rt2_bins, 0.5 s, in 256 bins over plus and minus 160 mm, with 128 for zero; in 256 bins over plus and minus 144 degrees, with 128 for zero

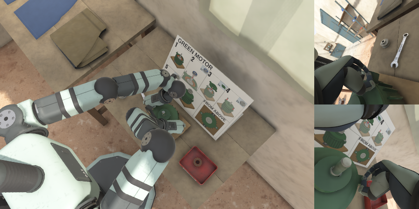R 488 -82 120, 5 -2 -100, 81 -58 5, 4, tips 14 26 90, 15 47 92, 5 38 53, -9 36 47. L 485 71 121, -6 3 -100, 80 -60 -7, 4, tips 14 -27 91, 15 -48 92, 5 -38 53, -8 -37 47. Base. Camera 318 -271 1136, 17 30 -94, 75 -66 -8

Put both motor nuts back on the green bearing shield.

0 128 128 128 128 128 128 223 128 122 129 127 133 129 128 128 128 128 128 128 128 128 128 128 128 128 226 128 134 129 128 124 128 128 128 128 128 128 128 128 128 128
